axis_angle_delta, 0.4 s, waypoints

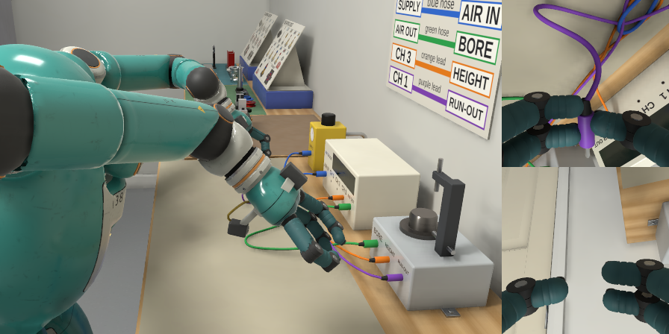R 469 -372 175, 71 -22 -67, 27 96 -3, 23, tips 0 -21 130, 12 19 130, -12 20 131. L 453 162 107, 57 -12 -81, 68 63 38, 4, tips 0 12 128, 12 -9 130, -12 -10 130. Base. Camera 272 -952 512, 13 93 -34, 99 -13 2

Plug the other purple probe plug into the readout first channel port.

right position: 0.0 0.0 0.0; thumb: 0.0 -0.1 -0.1; index: 0.0 0.0 0.0; middle: 0.0 0.1 0.0
left position: 4.7 2.6 -1.3; rotation: -0.36 0.36 0.86 26.1; gripper: 0.0; thumb: 0.0 -1.1 -0.6; index: 0.0 0.9 -0.5; middle: 0.0 1.0 -0.5
base: 0.0 0.0 0.0
